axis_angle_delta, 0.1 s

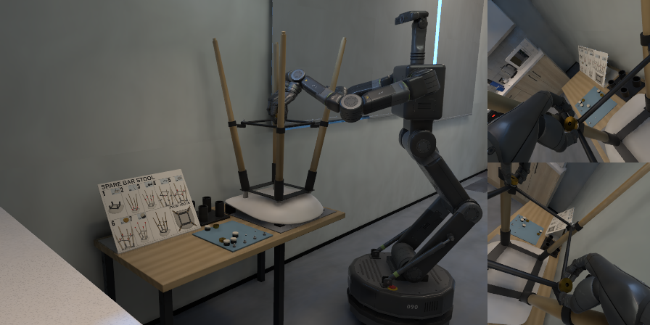R 665 -179 1047, 0 -4 -100, 80 60 -2, 26, tips 15 28 124, 24 69 126, 6 69 126, -10 40 65, -21 39 59. L 633 164 1048, 0 3 -100, -73 -68 -2, 25, tips 15 -27 124, 24 -67 125, 7 -69 125, -10 -40 65, -21 -39 59. Base. Camera 554 2114 1266, 12 -97 -21, -99 -13 0

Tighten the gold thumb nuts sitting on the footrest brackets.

right position: -0.1 0.0 0.0; rotation: 0.01 -0.03 -1.00 15.0; gripper: 2.0; thumb: 0.1 0.6 -0.2; index: 0.0 -0.2 -0.1; middle: 0.0 -0.3 -0.2; ring: 0.0 0.1 0.0; little: 0.0 0.0 0.1
left position: -0.1 0.1 0.0; rotation: 0.03 0.04 -1.00 15.5; gripper: 0.9; thumb: 0.0 -0.5 -0.1; index: -0.1 0.2 -0.1; middle: 0.0 0.2 0.0; ring: 0.0 0.0 0.1; little: 0.0 0.0 0.1
base: 0.0 0.0 0.0
